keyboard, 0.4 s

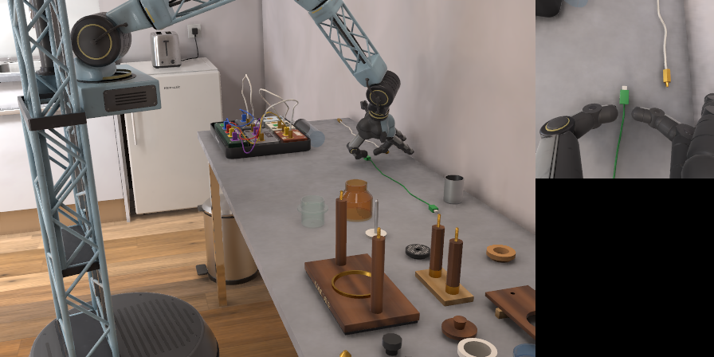R 310 575 1818, -3 86 50, 97 -10 23, 20, tips 0 -23 158, 30 125 157, 0 21 160, -30 125 157. Base. Camera 599, -1 33 94, 100 3 0

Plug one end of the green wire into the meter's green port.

> f1 x1
